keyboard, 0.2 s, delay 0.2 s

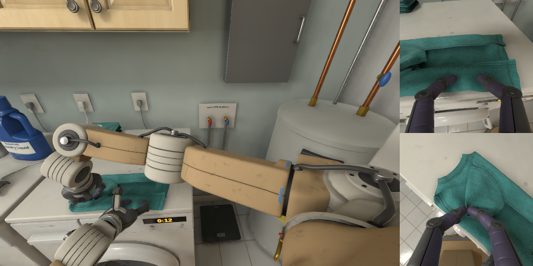R -356 458 341, -30 89 36, 73 -3 69, 0, tips 0 -7 147, 0 9 148. L -216 484 336, 1 57 82, 100 0 -1, 34, tips 0 26 146, 0 -24 146. Base. Head -45 31. Camera 499, 0 52 85, 100 0 0

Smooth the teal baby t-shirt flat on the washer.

R> f2 s4 L> z12 thumb 0 1 0 index 0 -2 1
